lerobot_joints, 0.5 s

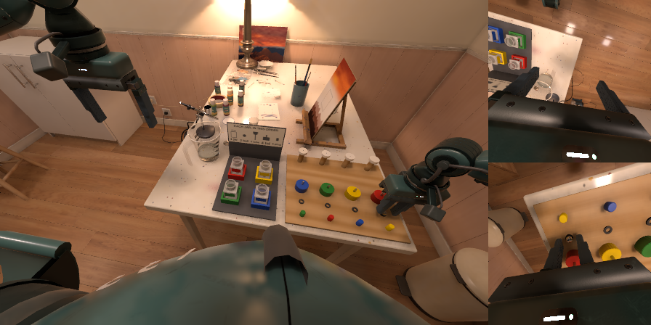R joints 102 67 -123 110 -93 68 -137, 405 -340 36, 0 0 -100, 2 100 0, 26. L joints 112 68 -90 111 106 -106 46, 389 314 270, 0 0 -100, 0 100 0, 110. Torso joints 294. Base. Camera 107 13 491, 66 11 -74, 16 -99 0
{"right_j1.pos": 102.3, "right_j2.pos": 67.3, "right_j3.pos": -123.1, "right_j4.pos": 109.7, "right_j5.pos": -93.0, "right_j6.pos": 68.2, "right_j7.pos": -137.5, "right_grip.pos": 24, "left_j1.pos": 111.9, "left_j2.pos": 67.5, "left_j3.pos": -89.5, "left_j4.pos": 111.4, "left_j5.pos": 105.8, "left_j6.pos": -106.0, "left_j7.pos": 46.2, "left_grip.pos": 100, "t1.pos": 294.3, "forward.pos": 0.0, "left.pos": 0.0, "turn_left.pos": 0.0}

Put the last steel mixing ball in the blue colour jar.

{"right_j1.pos": 102.4, "right_j2.pos": 66.3, "right_j3.pos": -125.4, "right_j4.pos": 108.9, "right_j5.pos": -93.3, "right_j6.pos": 66.0, "right_j7.pos": -137.2, "right_grip.pos": 21, "left_j1.pos": 111.9, "left_j2.pos": 67.5, "left_j3.pos": -89.5, "left_j4.pos": 111.4, "left_j5.pos": 105.8, "left_j6.pos": -106.0, "left_j7.pos": 46.2, "left_grip.pos": 100, "t1.pos": 293.9, "forward.pos": 0.0, "left.pos": -0.1, "turn_left.pos": 0.0}
